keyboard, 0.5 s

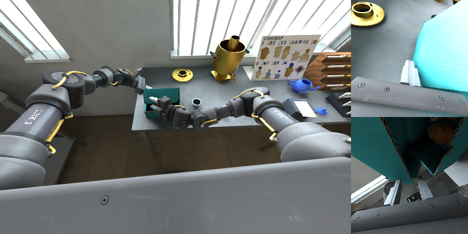R -124 490 401, -73 26 63, 1 93 -38, 38. L -146 569 565, 77 63 10, 13 0 -99, 0. Base. Camera 1429, 0 84 53, 100 0 0

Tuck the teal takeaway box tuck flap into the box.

R> f13 s7 k17 l1 x1
